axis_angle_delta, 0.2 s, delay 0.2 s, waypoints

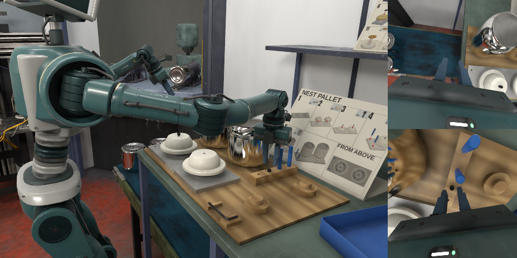R 609 -292 81, 3 2 -100, 51 -86 0, 24. L 502 270 218, 52 -6 -85, -11 -99 1, 24. Base. Camera -56 -995 497, 45 84 -31, 88 -47 0

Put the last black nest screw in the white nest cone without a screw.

right position: 0.0 0.2 -1.8
left position: 0.0 0.0 0.0
base: -0.1 0.0 0.0
